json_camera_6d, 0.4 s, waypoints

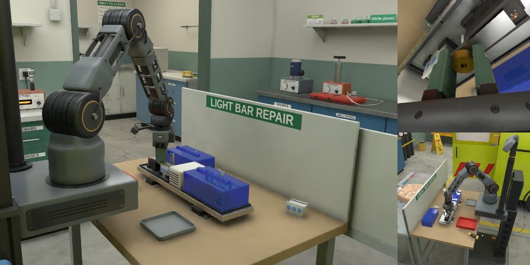R -135 88 1410, -2 97 24, 1 -24 97, 23. Base. Camera 513, 2 -97 -23
{"arm": {"position": [-0.135, 0.088, 1.410], "rotation": [-1.000, -0.021, 0.009, 0.014, -0.236, 0.972], "gripper": 0.023}, "base": [0.000, 0.000, 0.000]}

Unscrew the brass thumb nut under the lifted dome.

{"arm": {"position": [-0.135, 0.088, 1.410], "rotation": [-0.638, 0.168, -0.751, -0.770, -0.163, 0.617], "gripper": 0.034}, "base": [0.000, 0.000, 0.000]}
